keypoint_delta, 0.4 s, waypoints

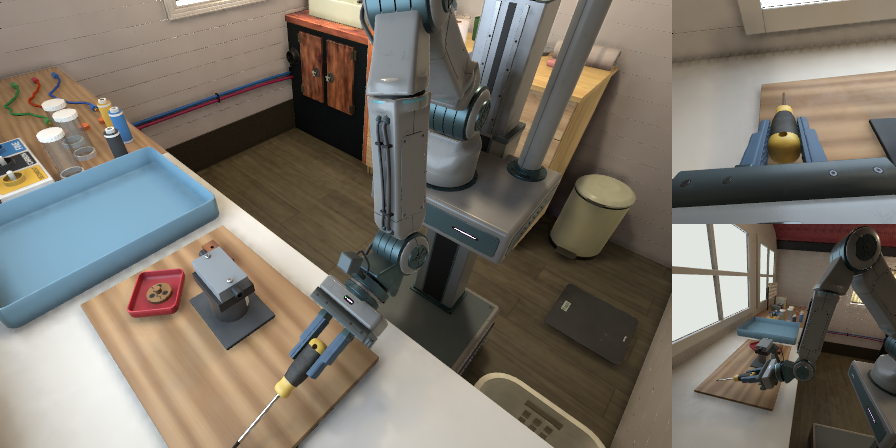R -45 523 277, -65 42 -63, -69 0 72, 30. Camera 616, 0 67 74, 100 0 0

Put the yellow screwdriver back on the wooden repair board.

R506538507498501502503501495
